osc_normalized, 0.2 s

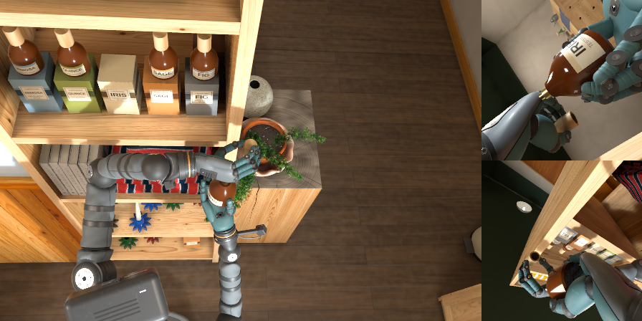R 420 71 1474, 0 0 100, 42 91 0, 58, tips 14 14 125, 21 87 126, 4 87 125, -12 86 122, -27 87 110. L 506 85 1553, 100 0 -6, 1 100 2, 26, tips 14 -27 124, 21 -68 125, 4 -68 126, -12 -64 122, -28 -65 109. Camera 92 -175 2478, 37 24 -90, 69 -72 9

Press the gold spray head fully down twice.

[0.000, 0.000, 0.000, 0.000, 0.000, 0.000, 0.10, 0.000, 0.000, 0.000, 0.000, 0.000, 0.000, 0.000, 0.000, 0.000, 0.000, 0.000, 0.000, 0.000, 0.000, 0.000, 0.000, 0.003, 0.000, 0.000, 0.000, 0.000, 0.76, 0.000, 0.000, 0.000, 0.000, 0.000, 0.000, 0.000, 0.000, 0.000, 0.000, 0.000, 0.000, 0.000, 0.000, 0.000]
